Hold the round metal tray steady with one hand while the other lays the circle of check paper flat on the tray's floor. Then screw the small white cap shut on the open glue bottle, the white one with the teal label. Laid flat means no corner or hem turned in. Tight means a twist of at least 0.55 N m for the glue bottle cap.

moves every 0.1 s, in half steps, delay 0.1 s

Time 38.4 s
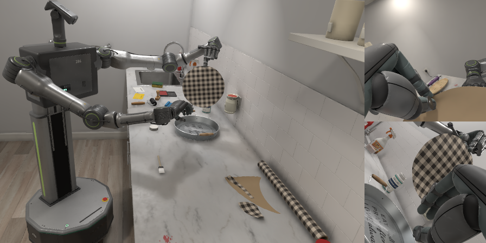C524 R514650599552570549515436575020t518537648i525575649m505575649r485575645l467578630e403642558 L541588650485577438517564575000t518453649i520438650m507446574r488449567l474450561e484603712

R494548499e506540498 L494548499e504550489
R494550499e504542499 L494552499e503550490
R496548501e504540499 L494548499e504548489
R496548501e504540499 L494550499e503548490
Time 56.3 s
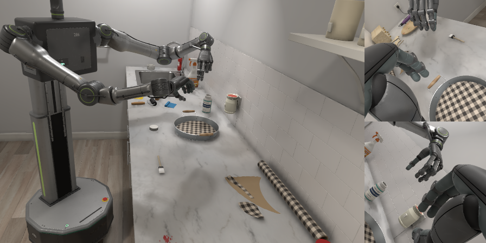C524 R510616588551573546521438575028t518533648i525578649m505579649r485579645l467582630e401609554 L534609656500599487503513599087t518496648i528393649m508391649r488452579l474454571e474593725

R433516387498510514500 L424560466500454503500t500496500i500503500m500505500
R433516387498510514500 L424562466498454501500t500499500i500501500m500501500
R435516386498510514500 L424562466498454501500t500495500i500503500m500503500r500500498l501499498
R432516385497508515500 L424562466500454500500t500499500i500501500m500502500r499500500l501500500
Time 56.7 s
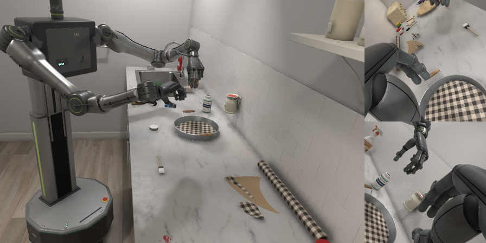C524 R499619568548577542531441574028t518533648i525578649m505579649r485579645l467582630e393618544 L521620651502599489475511596077t518492648i528398649m507396649r488452579l474454571e465602736

R432516385497508515500 L424560466500454500500t500498500i500501500r499500500
R433516387497510515500 L426558464501454502500t500494500i500504500m500504500r500500498l500500499
R433516387497510512500 L426560464501456502500t500500499i500499500m500501500r501500500l500500501
R435514386497510512500 L426560464501456502500t500502500i500499500r500500501l500500501
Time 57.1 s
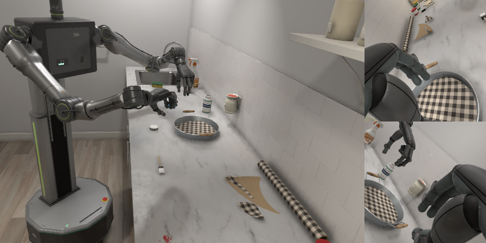C524 R488622548544582538540445573028t518533648i525578649m505579649r485579645l467582630e384622532 L509631645504599491449510586069t518487648i528401649m507399649r488452577l475454570e456614739

R435516386497510512500 L425562467503454500500l500500501
R436516387498510514500 L425562467503454500500m500499500
R437514394497510512500 L427564466503456500500
R440514399497508512500 L428566468503460500500
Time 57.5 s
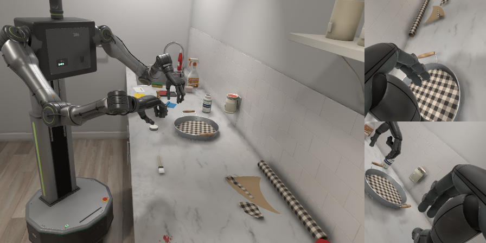C524 R477625528540585534548449571028t518533648i525578649m505579649r485579645l467582630e375623520 L497642639506600493428510569074t518491648i528399649m507399649r488452579l474454571e447633729

R445512408497508512500 L431570468503464500500
R449512413497508512500 L432572469504466502500
R450512415497508510500 L434576468504468502500
R448512411497508510500 L434578468504470502500
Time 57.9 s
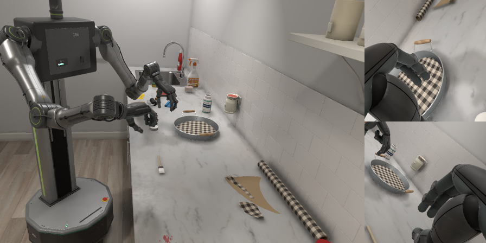C524 R468628512535589531555454569028t518533648i525578649m505579649r485579645l467582630e368621510 L486654634507600494414509551074t518491648i528399649m507398649r488452579l474454571e428655710

R445514405499508511500 L435580470504472502500
R443514402497510512500 L440576473504476502500
R443514402497510512500 L449568477504482499500
R449512413496508511500 L465546485504488499500
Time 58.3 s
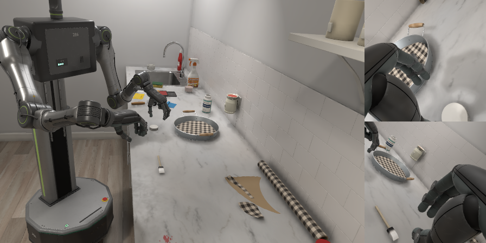C524 R458631495531591528562458567028t518533648i525578649m505579649r485579645l467582630e361618501 L475667629507600496407507535074t518491648i528399649m507398649r488452579l474454571e402667688

R457508430497506510500
R472504456 L494508499
R487500480
hold
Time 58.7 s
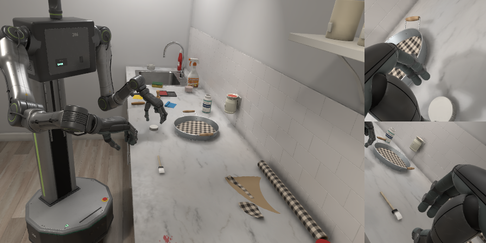C524 R451633483527592527566462565028t518533648i525578649m505579649r485579645l467582630e356614495 L472672627507600498406507532074t518491648i528399649m507398649r488452579l474454571e389669680

hold
hold
hold
hold
R501498504 L500500503
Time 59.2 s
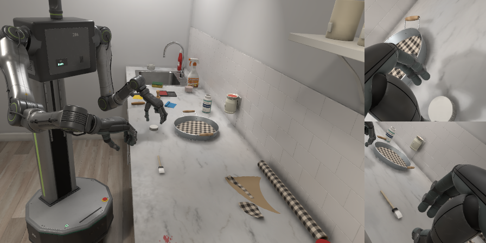C524 R451633483527593526566462565028t518533648i525578649m505579649r485579645l467582630e356614495 L472672628507600499406507532074t518491648i528399649m507398649r488452579l474454571e389669680

R505500506 L502500503
hold
L501500504
hold
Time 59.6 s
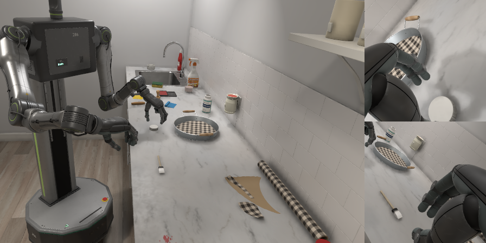C524 R452633483527593526566462565028t518533648i525578649m505579649r485579645l467582630e357614495 L472672628507600499406507532074t518491648i528399649m507398649r488452579l474454571e389669680

hold
hold
L497514502501500504500t500498500i500502500m500502500
L495528504500500510500t500499500i500501500m500501500
L495538504502500512500t500494500i500502500m500503500r500500498l501500499
